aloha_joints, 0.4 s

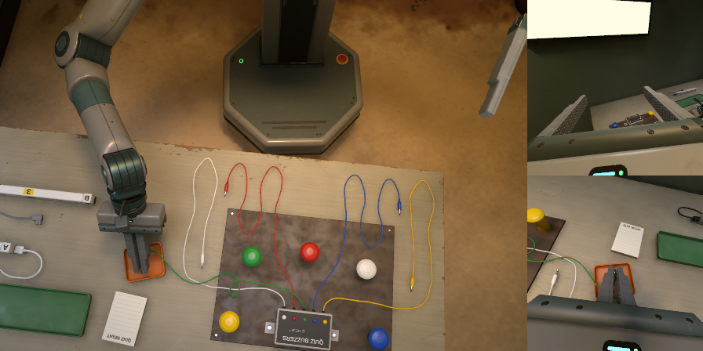R joints 38 45 -34 96 -145 71 33, 756 -404 794, 64 -4 -77, -6 -100 0, 7. L joints 72 60 -35 133 57 -65 -131, 629 233 1261, 88 -43 -19, -42 -90 9, 128. Torso joints 645. Base. Camera 837 -130 1784, -28 1 -96, 2 100 0
[1.261, 1.043, -0.619, 2.317, 0.991, -1.135, -2.285, 1.00, 0.658, 0.781, -0.588, 1.674, -2.535, 1.236, 0.582, 0.06, 0.645, 0.000, 0.000, 0.000]

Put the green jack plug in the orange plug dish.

[1.261, 1.043, -0.619, 2.317, 0.991, -1.134, -2.285, 1.00, 0.646, 0.775, -0.591, 1.659, -2.546, 1.212, 0.580, 0.00, 0.645, 0.000, 0.000, 0.000]
